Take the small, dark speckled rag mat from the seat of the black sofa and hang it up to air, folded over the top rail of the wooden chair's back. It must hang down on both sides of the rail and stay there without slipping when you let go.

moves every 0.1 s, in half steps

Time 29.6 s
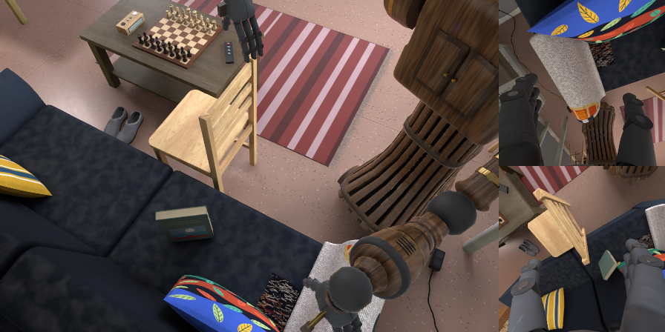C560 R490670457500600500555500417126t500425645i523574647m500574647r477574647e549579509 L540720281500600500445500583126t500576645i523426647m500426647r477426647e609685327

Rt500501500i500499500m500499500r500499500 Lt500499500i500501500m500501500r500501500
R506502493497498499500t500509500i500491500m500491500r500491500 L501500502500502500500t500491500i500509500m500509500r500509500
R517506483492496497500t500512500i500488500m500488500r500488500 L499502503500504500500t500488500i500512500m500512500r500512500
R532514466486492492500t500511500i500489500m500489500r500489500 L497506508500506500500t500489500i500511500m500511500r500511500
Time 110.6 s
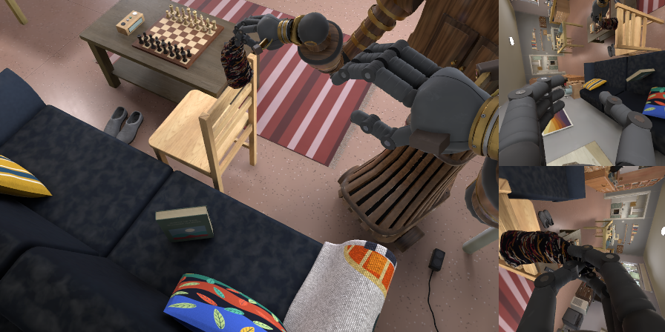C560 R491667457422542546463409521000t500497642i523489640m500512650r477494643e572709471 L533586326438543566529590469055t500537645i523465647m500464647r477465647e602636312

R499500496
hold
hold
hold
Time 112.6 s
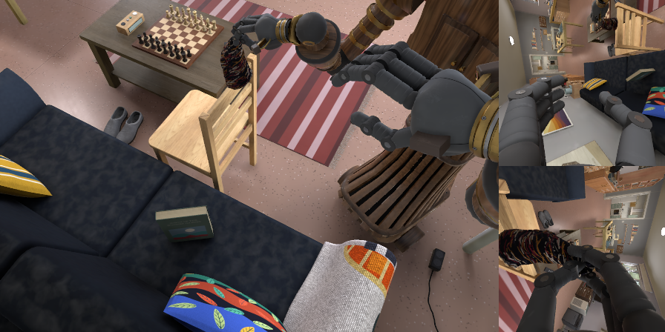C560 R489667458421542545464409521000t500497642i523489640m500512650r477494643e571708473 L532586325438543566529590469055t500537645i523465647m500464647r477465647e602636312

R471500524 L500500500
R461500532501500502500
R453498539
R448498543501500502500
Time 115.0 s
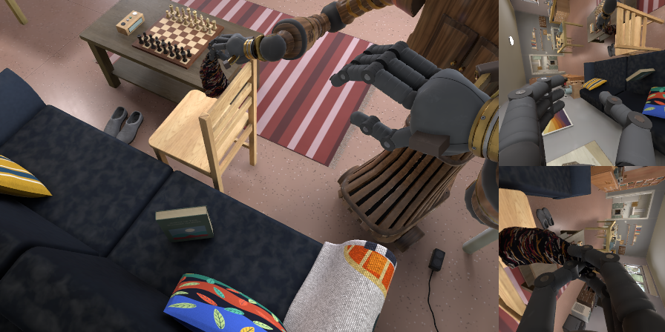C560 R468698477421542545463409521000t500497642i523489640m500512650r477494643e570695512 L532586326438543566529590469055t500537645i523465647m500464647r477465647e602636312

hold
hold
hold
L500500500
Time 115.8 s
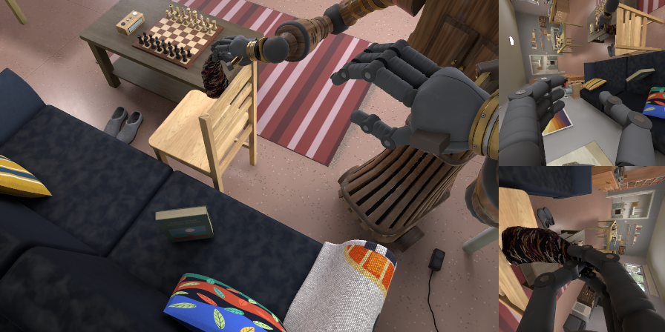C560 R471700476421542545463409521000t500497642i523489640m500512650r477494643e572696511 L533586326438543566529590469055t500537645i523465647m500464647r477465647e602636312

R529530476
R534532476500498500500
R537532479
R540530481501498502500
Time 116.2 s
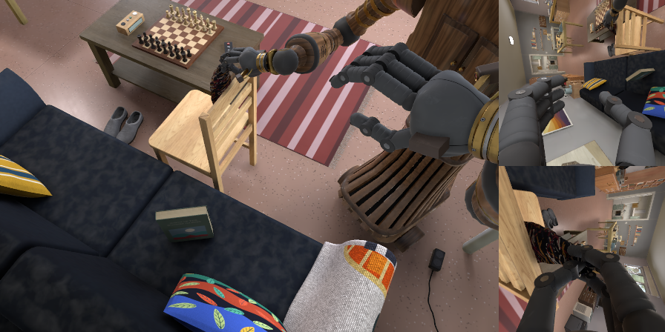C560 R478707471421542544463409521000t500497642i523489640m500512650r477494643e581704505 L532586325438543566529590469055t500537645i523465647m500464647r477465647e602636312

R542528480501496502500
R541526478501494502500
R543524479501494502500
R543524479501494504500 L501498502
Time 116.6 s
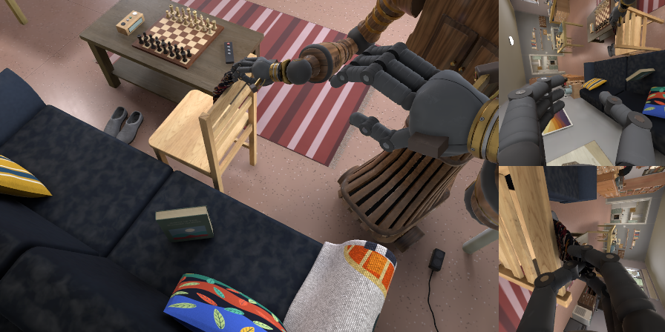C560 R487713466418540541464409518000t500497642i523489640m500512650r477494643e594709500 L532586325438543566529590469055t500537645i523465647m500464647r477465647e602636312

R539528479501492504500
R536534482502492506500
R528542485502492506500 L500498500
R524548489501492504500 L497500499
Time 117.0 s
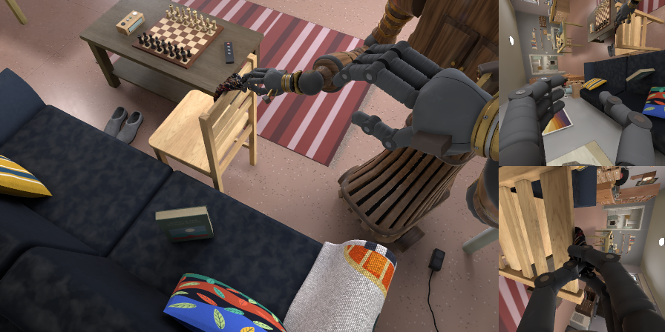C560 R494721462415537536466407515000t500497642i523489640m500512650r477494643e608712494 L533586325438543566529590469055t500537645i523465647m500464647r477465647e602636312

R519550493501494504500
R515550494501494504500 L501500502
R509550496501494504500
R502550499
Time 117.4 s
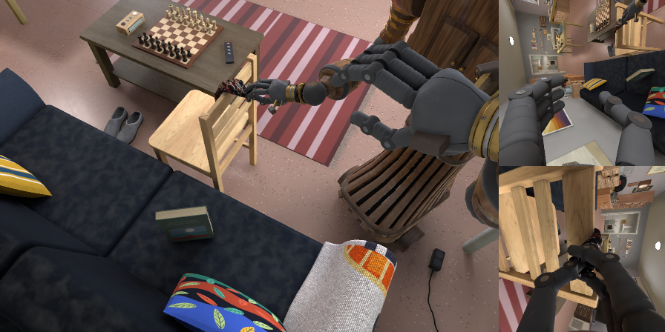C560 R497732461412534534468406512000t500497642i523489640m500512650r477494643e616712493 L532586326438543566529590469055t500537645i523465647m500464647r477465647e602636312

R496542501500498500500
R494528502
R496516501498498501500
R500506500
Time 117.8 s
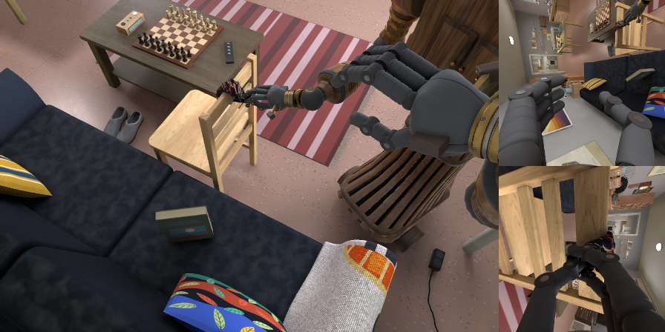C560 R495738461412534532468406512000t500497642i523489640m500512650r477494643e616712492 L532586325438543566529590469055t500537645i523465647m500464647r477465647e602636312

hold
hold
R501498502
R499500498
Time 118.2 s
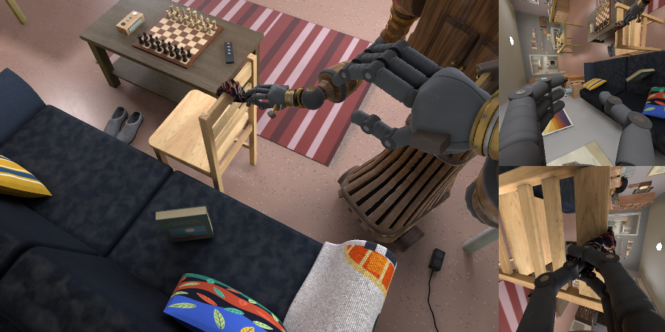C560 R496738461412534532468406512000t500497642i523489640m500512650r477494643e617712493 L533586326438543566529590469055t500537645i523465647m500464647r477465647e602636312

R499500496
hold
hold
hold
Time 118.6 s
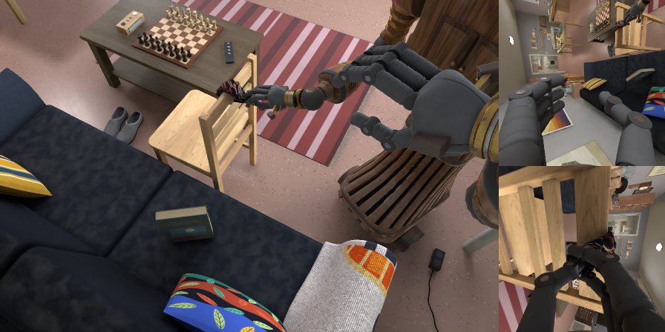C560 R496738461412534532468406512000t500497642i523489640m500512650r477494643e617712492 L533586325438543566529590469055t500537645i523465647m500464647r477465647e602636312

hold
R499504503501500502500
R497508503503498507500
R495512508505498513500 L501498504
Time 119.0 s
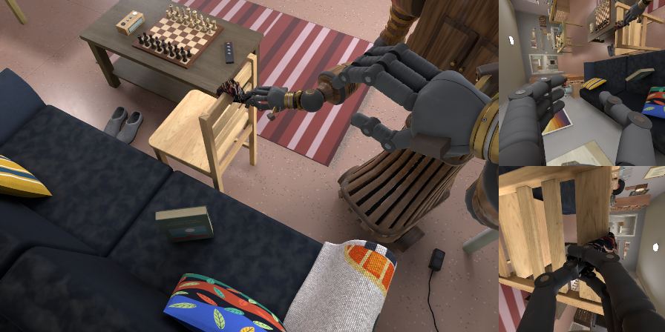C560 R495739461410530532472405511000t500497642i523489640m500513650r477494643e617712492 L533586325438543566529590469055t500537645i523465647m500464647r477465647e602636312

R493516509506498515500
R488518509506498517500
R486520508507498519500
R488518507505496519500
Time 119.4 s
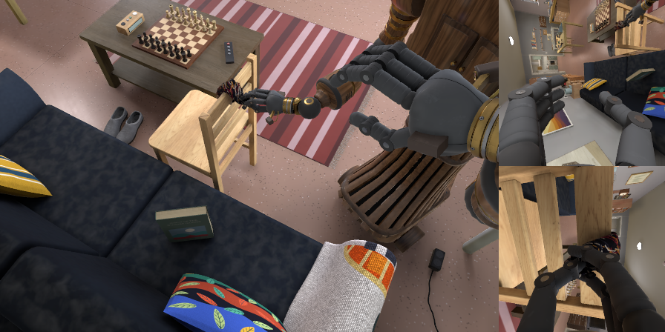C560 R492743463407516531485401505000t500498642i523489640m500513650r477494643e616712491 L532586326438543566529590469055t500537645i523465647m500464647r477465647e602636312

R489514506505494518500
R491508505505496513500
R493506505504498509500
R496502500 L502500499
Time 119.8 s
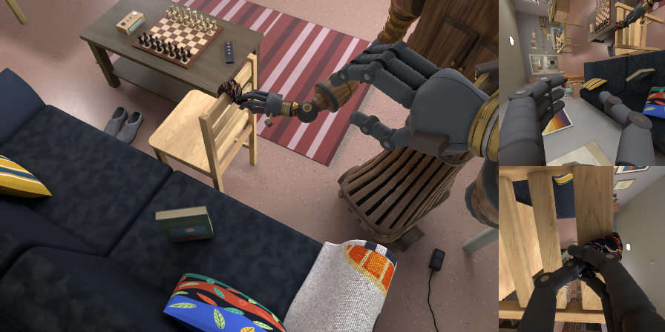C560 R490745464405507529494400502000t500498642i523489640m500513650r477493643e614712491 L532586326438543566529590469055t500537645i523465647m500464647r477465647e602636312

hold
hold
R501500502
hold
hold
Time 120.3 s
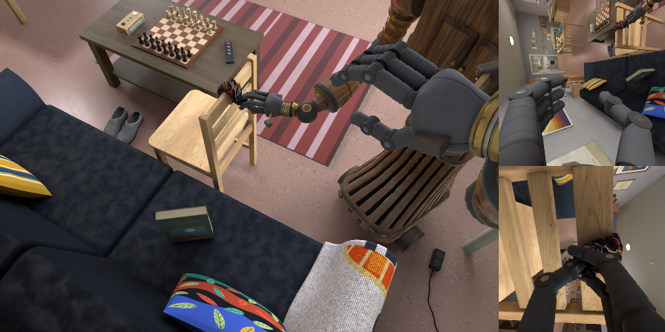C560 R490745464405507529494400502000t500498642i523489640m500513650r477493643e614712491 L532586326438543566529590469055t500537645i523465647m500464647r477465647e602636312

R501500502
R501500504
R501500504
hold
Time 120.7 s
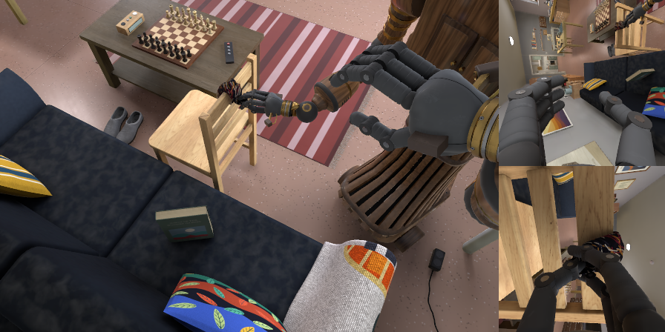C560 R490745465405507530493400502000t500498642i523489640m500513650r477493643e614712491 L532586326438543566529590469055t500537645i523465647m500464647r477465647e602636312

R500498500
R499500496
hold
R499500498
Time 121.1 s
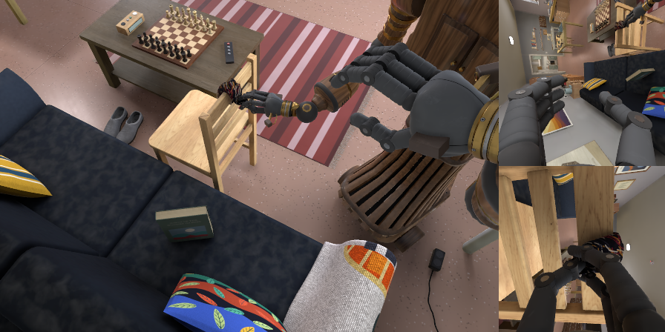C560 R490745464405507529493400502000t500498642i523489640m500513650r477493643e614712491 L532586325438543566529590469055t500537645i523465647m500464647r477465647e602636312

hold
hold
hold
Rt500516490i500502501m500477490r500497498 L499500503
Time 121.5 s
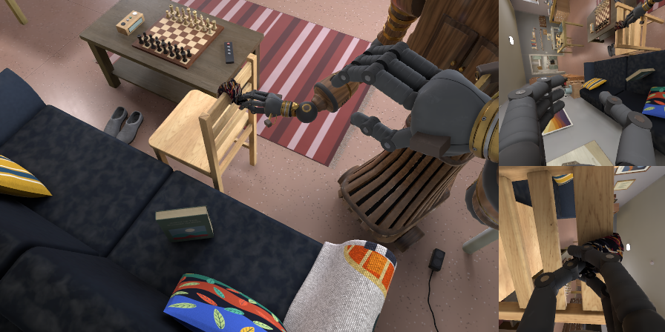C560 R490745464405507529493400502000t500498642i523489640m500513650r477493643e614712491 L532586325438543566529590469055t500537645i523465647m500464647r477465647e602636312

Rt500499498i500517505m500493495r500513502
Rt500477503i500536507m500513497r500527504
Rt500473503i500539505m500516497r500532504
Rt500466503m500518497r500529502
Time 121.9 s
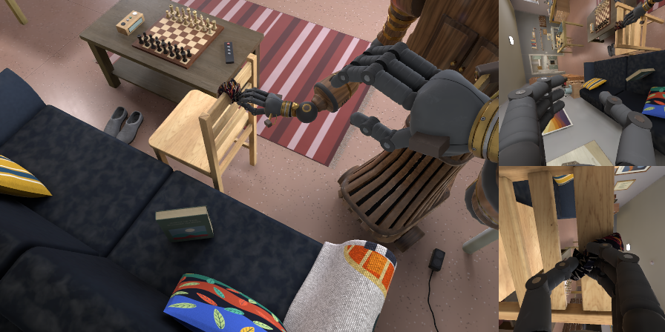C560 R490745464405507529493400502024t500481644i523521647m500523647r477518646e614712491 L533586325438543566529590469055t500537645i523465647m500464647r477465647e602636312

R501498502t500478501i500517500m500514499r500521500 L503498501
Rt500488500r500512500
R501500502t500496500r500506500
Rm500501500
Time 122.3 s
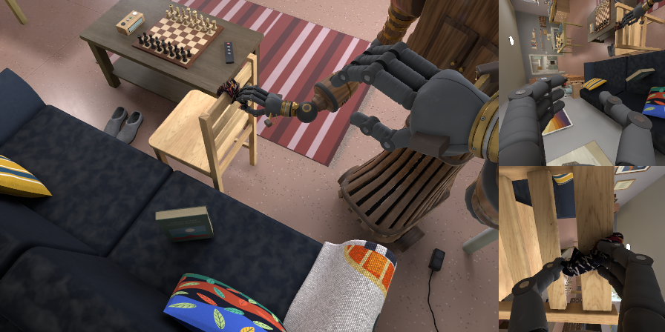C560 R490745464405507529493400502050t500465645i523532646m500533646r477533646e614712491 L532586326438543566529590469055t500537645i523465647m500464647r477465647e602636312

L501498502
R500498500
hold
hold
R499500498 L501500497
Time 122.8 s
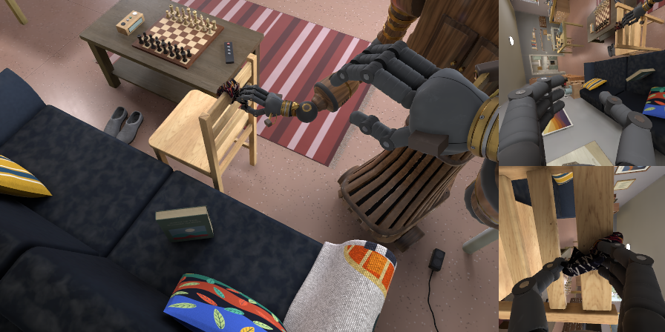C560 R490745464405507529493400502050t500465645i523532646m500533646r477533646e614712491 L532586326438543566529590469055t500537645i523465647m500464647r477465647e602636312

hold
R504498499
R513498499 L501498502
R521498498 L504496505
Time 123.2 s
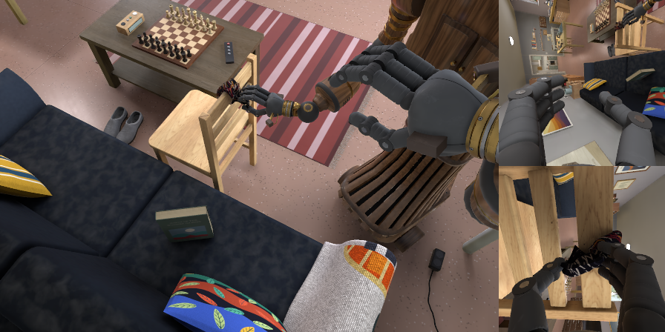C560 R492745464405507530493400502050t500465645i523532646m500533646r477533646e615712491 L532586326438543566529590469055t500537645i523465647m500464647r477465647e602636312

R523498493
R521498488
R523500487 L500502496
R529498491499498498500
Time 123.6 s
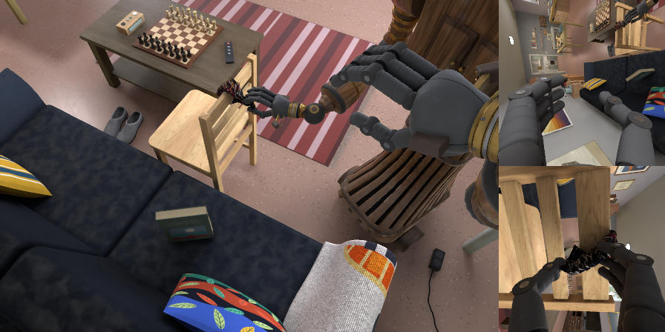C560 R497745462405507529493400502050t500465645i523532646m500533646r477533646e620712489 L532586325438543566529590469055t500537645i523465647m500464647r477465647e602636312

R538494494499492496500
R546494497499486492500
R551494498498482490500 L501498502
R547494499496484491500
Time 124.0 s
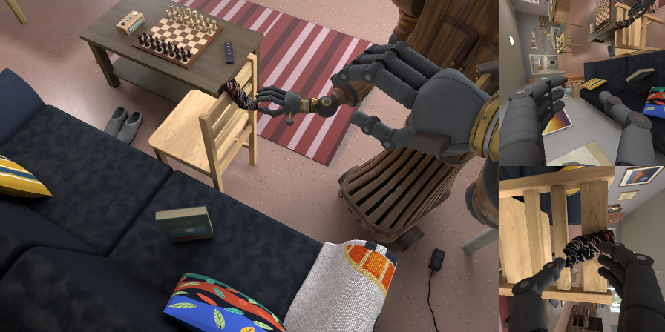C560 R507744461403514519486401503050t500465645i523532646m500533646r477533646e629708495 L532586326438543566529590469055t500537645i523465647m500464647r477465647e602636312

R534494500497488493500 L498500501
R519496499498492494500 L501500502
hold
L500498500
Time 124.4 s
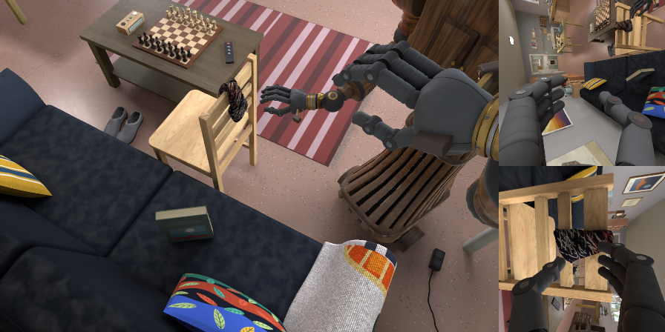C560 R511744460402517514483402503050t500465645i523532646m500533646r477533646e634705499 L533586326438543566529590469055t500537645i523465647m500464647r477465647e602636312

R501500502 L496500500
hold
hold
R500498500
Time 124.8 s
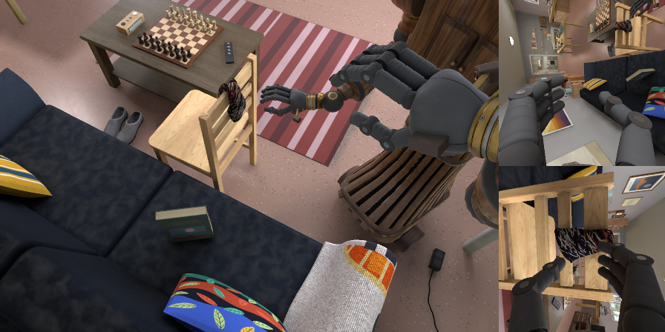C560 R511744460403517514483402503050t500465645i523532646m500533646r477533646e634705499 L532586326438543566529590469055t500537645i523465647m500464647r477465647e602636312

hold
hold
R499500498
hold
hold
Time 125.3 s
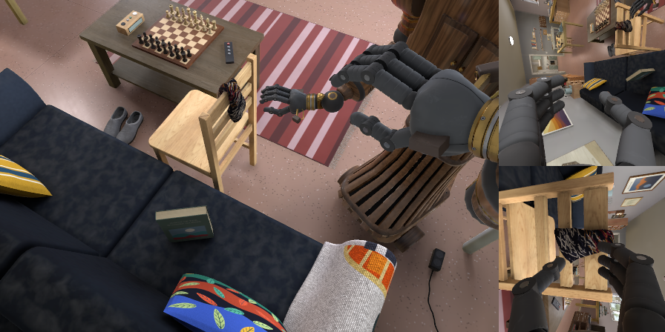C560 R511744460402517514483402503050t500465645i523532646m500533646r477533646e634705499 L532586325438543566529590469055t500537645i523465647m500464647r477465647e602636312

hold
R500492504500502496500t500496500i500505500m500505500r500505500
R495484504499504492500t500487500i500514500m500513500r500513500
R485474501496506484500t500479500i500522500m500521500r500521500
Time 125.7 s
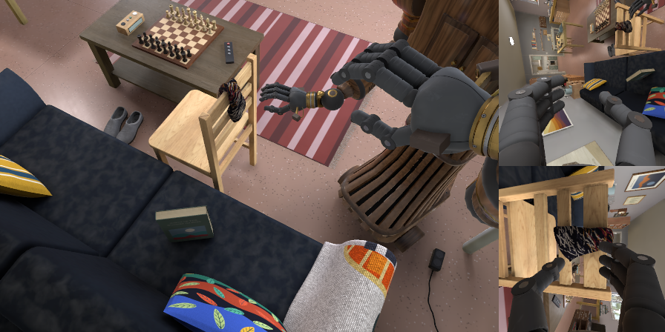C560 R511742461403520516480402504057t500462645i523536646m500537646r477537646e634705500 L533586326438543566529590469055t500537645i523465647m500464647r477465647e602636312

R478464500494510479500t500480500i500520500m500519500r500519500
R477456500493512475500
R475452501491512471500
R475452503490512469500 L501498504
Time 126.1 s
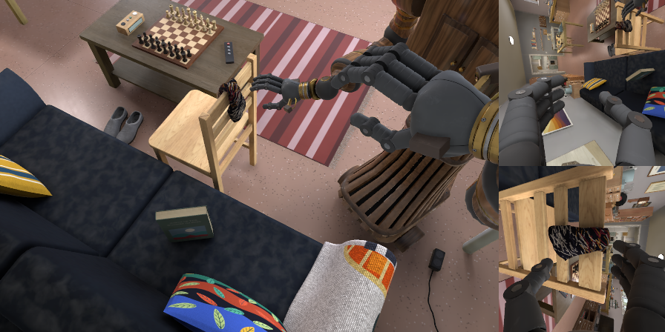C560 R505733461410539521463408511093t500444645i523556647m500555646r477555647e624706503 L532586325438543566529590469055t500537645i523465647m500464647r477465647e602636312

R477452502492514469500
R477452502492514469500
R476452505490514468500
R472456506490512468500 L501500502
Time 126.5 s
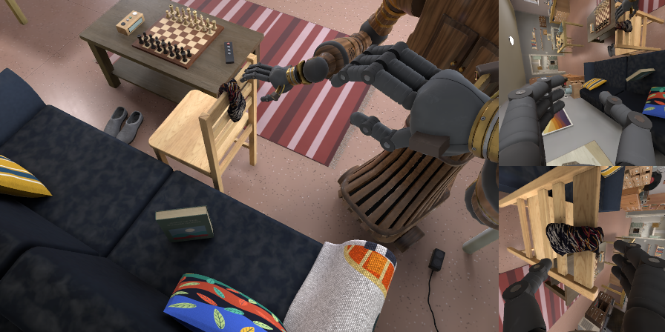C560 R500723462425560526444420522095t500443645i523556647m500555646r477556646e602706508 L532586325438543566529590469055t500537645i523465647m500464647r477465647e602636312

R469464508490512469500
R466472511488510468500
R464480512486508469500 L502498499
R462484512484510470500 L498500501
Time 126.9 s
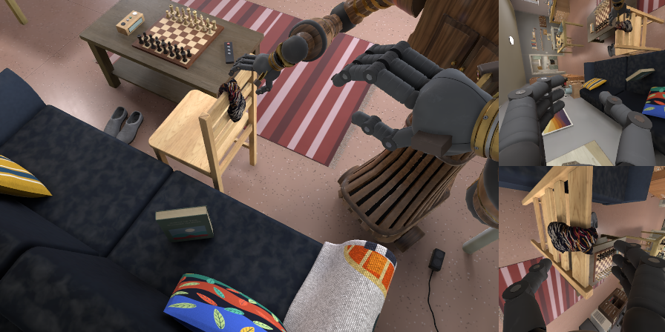C560 R493717464443578525429437532095t500442645i523556646m500556646r477556646e576695516 L533586326438543566529590469055t500537645i523465647m500464647r477465647e602636312

R460484513484510470500 L498500501
R460482513484508470500
R462484512484508470500
R466490511484506470500
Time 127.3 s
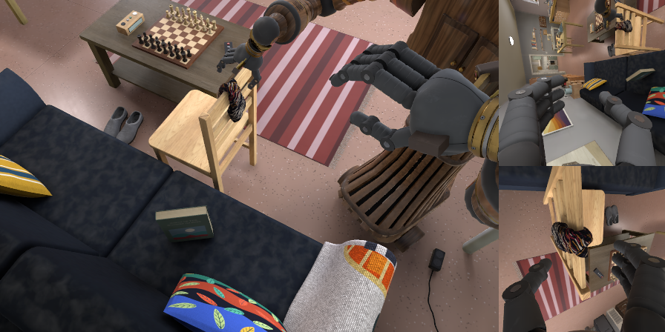C560 R485714467464591519420459544095t500442645i523556646m500556646r477556646e560683519 L532586326438543566529590469055t500537645i523465647m500464647r477465647e602636312

R468500510484506470500
R473524508486504473500
R482544505487500477500
R491540504489500483500
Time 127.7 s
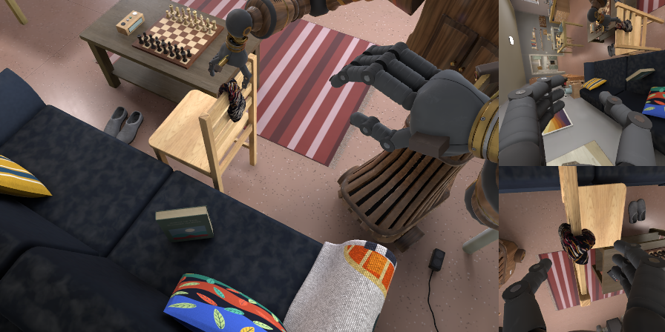C560 R479719468485598509415482549095t500442645i523556646m500556646r477556646e554681515 L532586325438543566529590469055t500537645i523465647m500464647r477465647e602636312

R498526505494500489500
R501512502 L503496503
L501498497
hold
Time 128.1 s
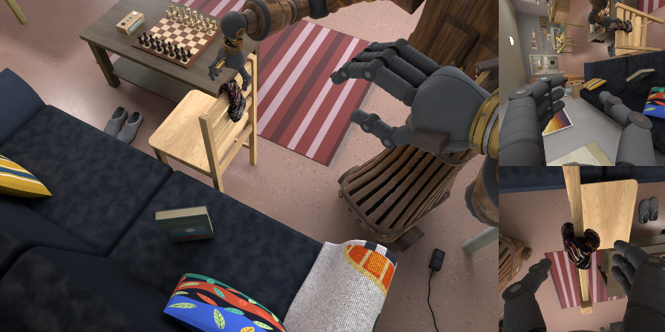C560 R479723469489599506414488550095t500442645i523556646m500556646r477556646e554682514 L532586326438543566529590469055t500537645i523465647m500464647r477465647e602636312

hold
R500498500498500501500
L503498501
R501502502
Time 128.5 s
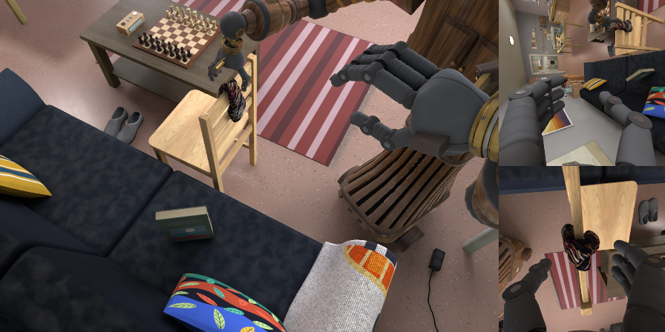C560 R479723469489599505414488550095t500442645i523556646m500556646r477556646e554682514 L532586326438543566529590469055t500537645i523465647m500464647r477465647e602636312

R500508500
R499516498
R499526498
R500530500 L501498504
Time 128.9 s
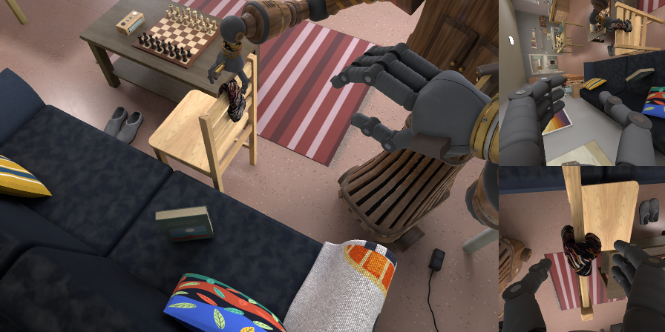C560 R478727468489599505414488550095t500442645i523556646m500556646r477556646e555684512 L533586325438543566529590469055t500537645i523465647m500464647r477465647e602636312

R499532498
R497528499
R498520501
R500510500
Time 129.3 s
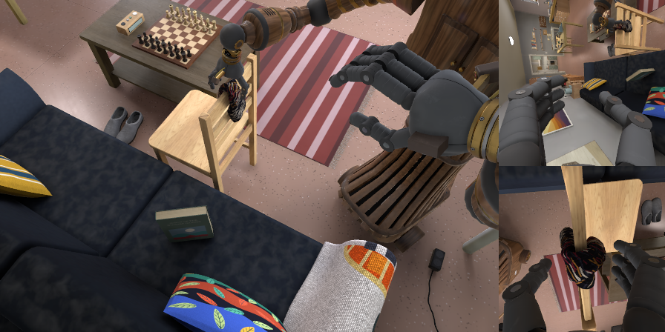C560 R478733468489599506414488550095t500442645i523556646m500556646r477556646e556687510 L532586325438543566529590469055t500537645i523465647m500464647r477465647e602636312

hold
L503498501
hold
L502500499
hold
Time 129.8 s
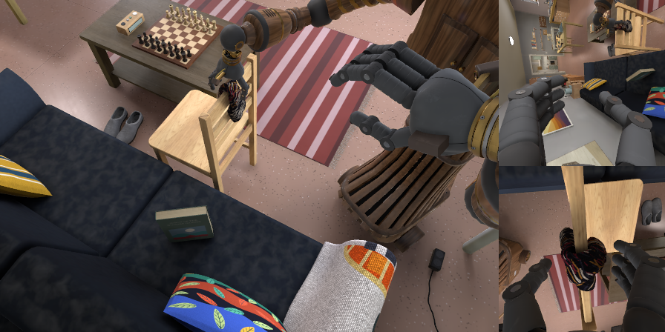C560 R478733468489599506414488550095t500442645i523556646m500556646r477556646e556687510 L532586326438543566529590469055t500537645i523465647m500464647r477465647e602636312

hold
R501498497
hold
hold
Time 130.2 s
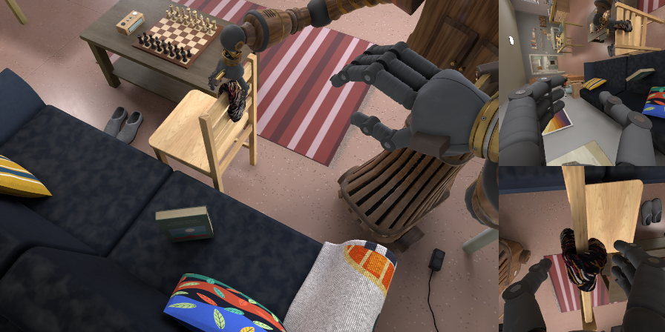C560 R478733467489599506414488550095t500442645i523556646m500556646r477556646e556687509 L532586325438543566529590469055t500537645i523465647m500464647r477465647e602636312

hold
hold
R501498502i500496500m500496500r500496500
R499500498
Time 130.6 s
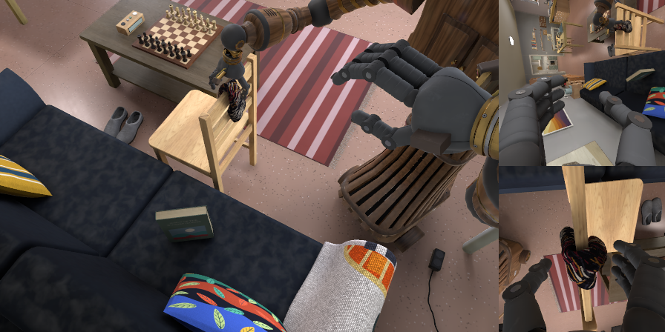C560 R478733468489599505414488550094t500443645i523555646m500554646r477555646e557687510 L533586326438543566529590469055t500537645i523465647m500464647r477465647e602636312

R499500496i500496500m500496500r500496500
Ri500496500m500496500r500496500
Ri500496500m500496500r500496500
R501498502i500496500m500496500r500496500
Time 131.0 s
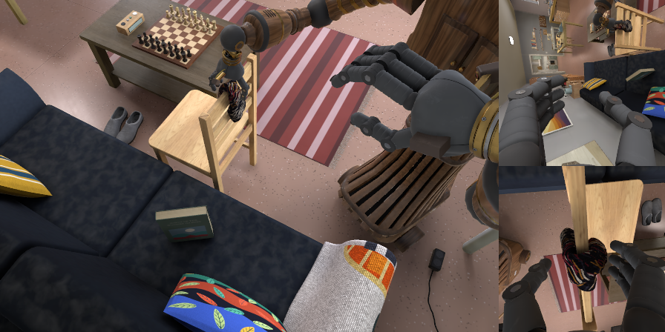C560 R478733467489599505414488550090t500442645i523550646m500550646r477550646e556688509 L532586325438543566529590469055t500537645i523465647m500464647r477465647e602636312

Ri500496500m500496500r500496500
R501500502i500496500m500496500r500496500 L499500503
Ri500496500m500496500r500496500
Ri500496500m500496500r500496500
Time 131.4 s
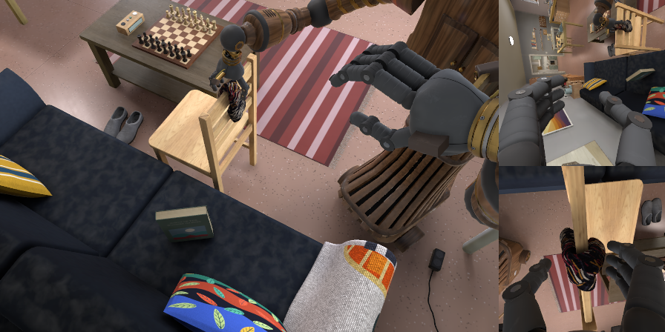C560 R478733468489599505414488550086t500442645i523546646m500545646r477546646e556687510 L532586326438543566529590469055t500537645i523465647m500464647r477465647e602636312

Ri500496500m500496500r500496500
Ri500496500r500496500
Ri500496500m500496500r500496500
L503498501
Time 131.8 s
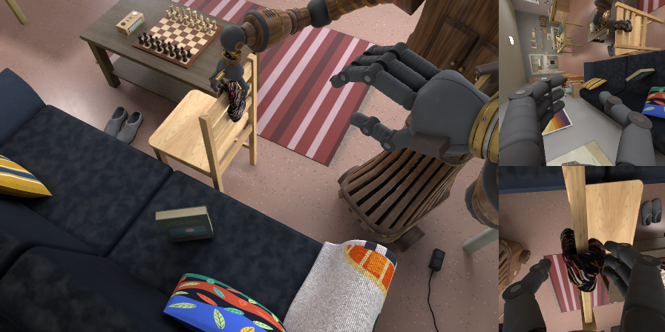C560 R478733467489599505414488550082t500442645i523542646m500542646r477542646e556687509 L533586325438543566529590469055t500537645i523465647m500464647r477465647e602636312

R503498501i500497500r500497500
R501498502m500498500
Ri500498500r500498500
Ri500498500m500498500r500498500
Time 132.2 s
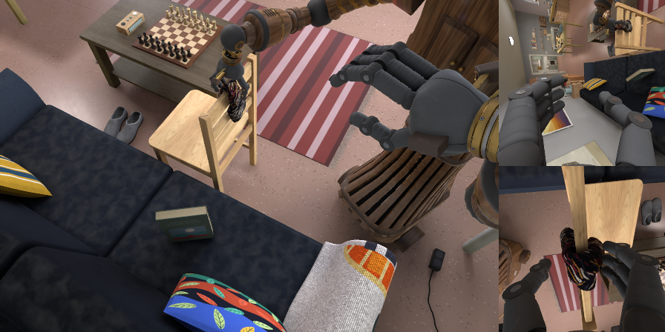C560 R478733468489599506414488550080t500442645i523540646m500540646r477539646e556687510 L532586326438543566529590469055t500537645i523465647m500464647r477465647e602636312

hold
Ri500498500r500498500
R500500500m500498500
Ri500498501m500498501r500498501
R499500498
Ri500498500m500498500r500498500
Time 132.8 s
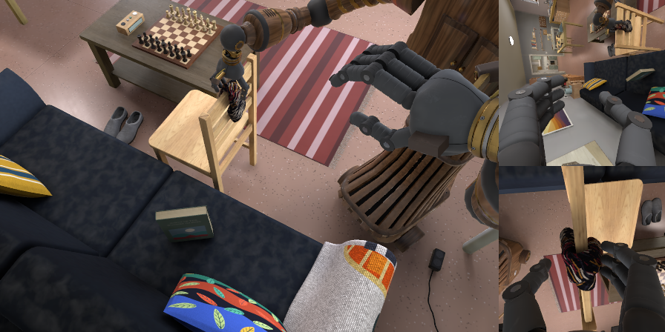C560 R478733468489599505414488550078t500442645i523537647m500537647r477537647e556687510 L532586326438543566529590469055t500537645i523465647m500464647r477465647e602636312

Ri500497500m500497500r500497500
Ri500497500m500497500r500497500
hold
R503498501i500498500m500498500r500496500
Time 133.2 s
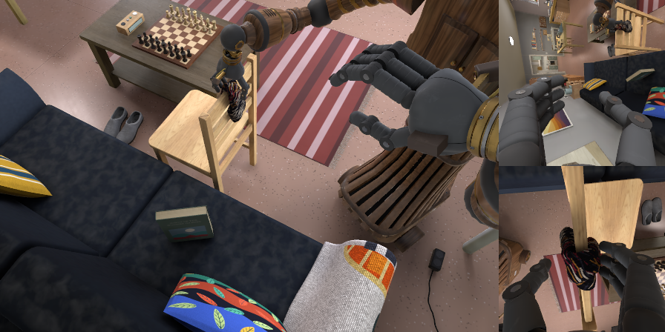C560 R478733468489599505414488550075t500442645i523534647m500534647r477534647e557687510 L532586326438543566529590469055t500537645i523465647m500464647r477465647e602636312

R501498497i500497500m500497500r500497500
R499500496
Ri500497500r500497500
Ri500497500m500497500
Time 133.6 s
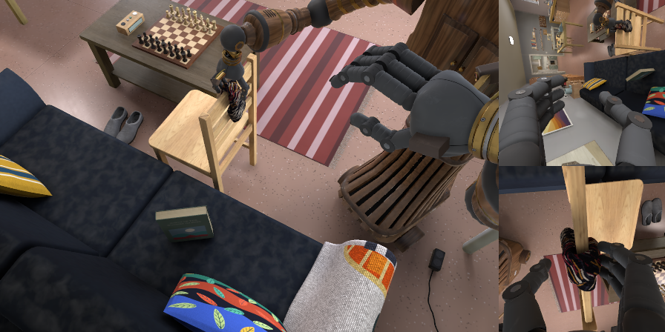C560 R478733467489599505414488550073t500442645i523532647m500532647r477531647e556688509 L532586325438543566529590469055t500537645i523465647m500464647r477465647e602636312

R501498502r500497500
Ri500497500r500497500
Ri500497500m500497500
Rr500497500
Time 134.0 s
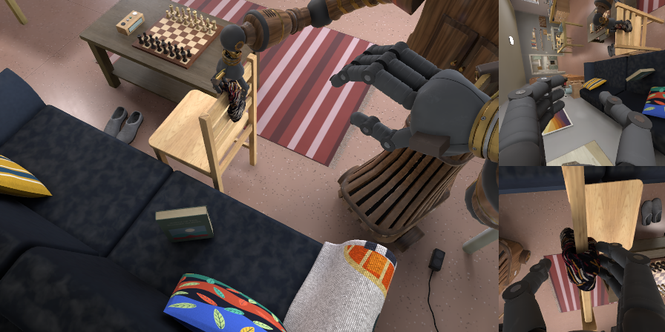C560 R478733467489599505414488550070t500442645i523529647m500530647r477528647e556688509 L532586325438543566529590469055t500537645i523465647m500464647r477465647e602636312

Ri500497500
Ri500497500m500497500r500497500 L501498504
Rr500497500
Ri500497500 L499498503
